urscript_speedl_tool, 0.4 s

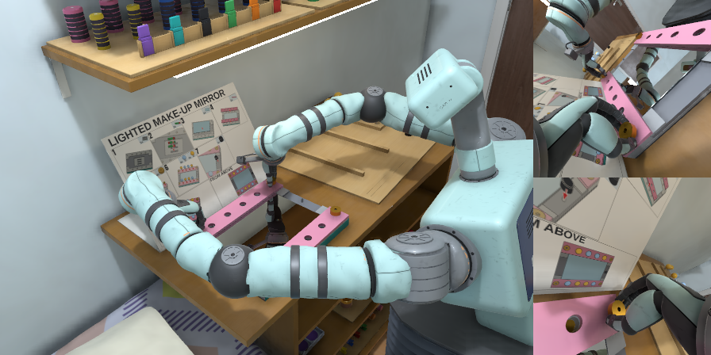R -22 705 1034, 0 100 0, 5 0 100, 20, tips 15 23 104, 18 56 105, 4 55 105. L -211 706 821, 1 100 1, -63 1 -78, 20, tips 13 -23 104, 18 -57 105, 3 -55 104. Base. Camera 754, -3 56 83, 100 5 0

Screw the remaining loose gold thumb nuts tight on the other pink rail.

speedl(in_tool([-0.002, -0.001, 0.002, -0.01, -0.01, -0.74]), a=5) # right
rq_move(184) # right
set_thumb([0.000, -0.040, 0.010]) # right
set_index([0.001, 0.029, 0.008]) # right
set_middle([0.000, 0.016, 0.005]) # right
speedl(in_tool([0.000, -0.001, -0.001, -0.02, 0.00, -0.73]), a=5) # left
rq_move(184) # left
set_thumb([-0.004, 0.041, 0.012]) # left
set_index([0.003, -0.031, 0.007]) # left
set_middle([0.001, -0.010, 0.002]) # left
set_base([0.000, 0.000, 0.000])
